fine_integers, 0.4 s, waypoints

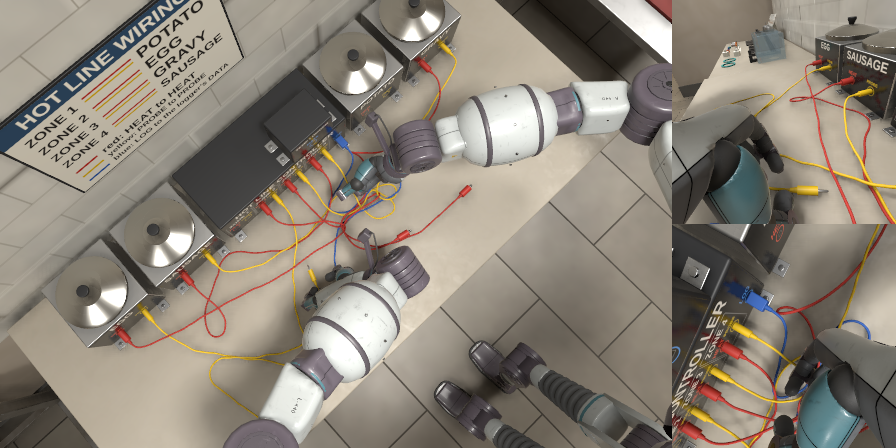R 739 -46 88, 21 87 -45, 5 -47 -88, 14, tips 24 34 133, 26 83 135, 9 54 93. L 640 133 35, 41 4 -91, -4 -100 -6, 12, tips 24 -35 134, 26 -81 136, 9 -54 92. Base. Camera 550 151 1260, 13 -12 -98, -73 -68 -2
73861,-4612,8840,-20452,849,-2497,1397,2415,3387,13342,2559,8258,13540,858,5390,9252,63991,13301,3544,-30216,854,-6521,1219,2378,-3529,13354,2594,-8136,13559,872,-5439,9239,0,0,0

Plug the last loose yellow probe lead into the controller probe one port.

73823,-4579,8817,-20455,849,-2494,1386,2407,3397,13346,2551,8252,13543,859,5395,9219,66188,13442,2003,-30377,5293,-6619,1233,2388,-3535,13364,2551,-8203,13538,873,-5439,9178,-9,7,0
